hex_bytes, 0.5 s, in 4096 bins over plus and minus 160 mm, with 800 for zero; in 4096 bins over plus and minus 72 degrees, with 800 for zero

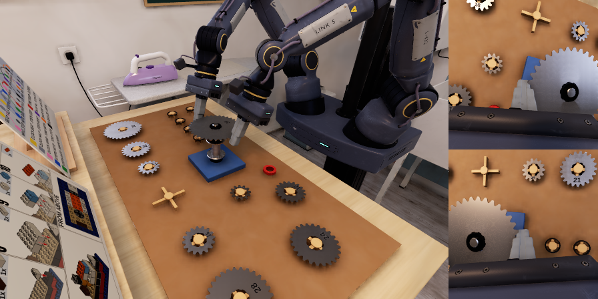R -79 346 672, -20 93 -31, -67 10 74, 0. L 28 348 554, -35 93 -13, -66 -14 74, 0. Base. Camera 482, 0 56 83, 100 0 0

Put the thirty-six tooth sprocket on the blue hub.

7D08138847FF7CE7FFFFF7C97ED88D8067D27F4FF5800800800
